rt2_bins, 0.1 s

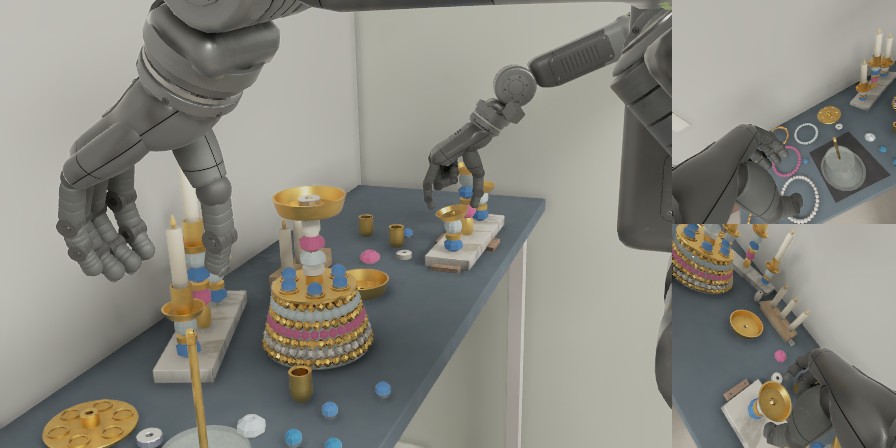R 383 -428 111, 0 0 -100, 92 39 0, 40, tips 15 10 124, 15 84 125, 6 44 64, -10 42 57, -22 41 51. L 327 434 337, 0 -20 -98, -100 0 -1, 47, tips 15 -16 124, 21 -78 126, 4 -78 125, -12 -78 122, -27 -80 109. Base. Camera 13 841 518, 40 -86 -32, -91 -41 -5

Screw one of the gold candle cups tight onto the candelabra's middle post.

0 128 128 129 128 128 128 142 128 128 128 128 128 128 128 128 130 128 128 128 129 128 131 128 128 128 128 128 128 128 128 128 128 128 128 128 128 128 128 128 128 128 128 128 128 128 128 128
